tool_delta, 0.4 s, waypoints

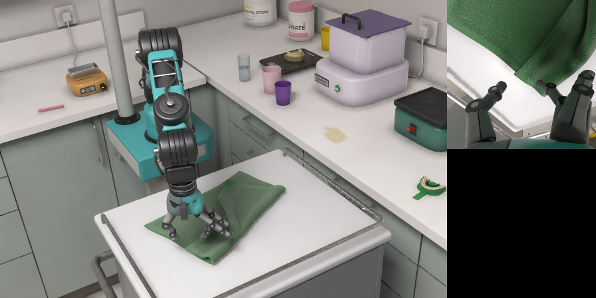R -136 795 973, 0 100 0, 100 0 3, 46, tips 0 -31 122, 19 85 110, 0 30 123, -19 87 108. Camera 859, -4 51 86, 100 7 0

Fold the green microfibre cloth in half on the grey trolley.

R502504529500500501499t500500500i500501499m500500500r500500500
